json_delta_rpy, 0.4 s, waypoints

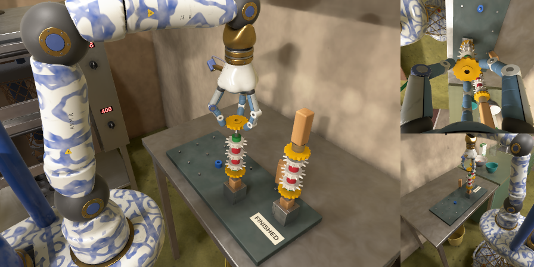R 441 -57 304, 0 0 -100, 92 -39 0, 51, tips 0 -34 146, 29 16 146, -29 17 146. Base. Camera 94 -488 661, 40 71 -58, 85 -52 -5

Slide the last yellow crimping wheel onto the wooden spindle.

{"arm": {"position": {"x": 1.0, "y": 0.4, "z": -7.4}, "rotation": {"roll": 0.1, "pitch": 0.1, "yaw": -0.1}, "grip": 0.26, "thumb": {"thumb_x": 0.0, "thumb_y": 10.0, "thumb_z": -3.0}, "index": {"index_x": -11.4, "index_y": -6.3, "index_z": -3.9}, "middle": {"middle_x": 12.0, "middle_y": -8.0, "middle_z": -4.0}}, "base": {"forward": -0.1, "left": 0.1, "turn_left": 0.0}}
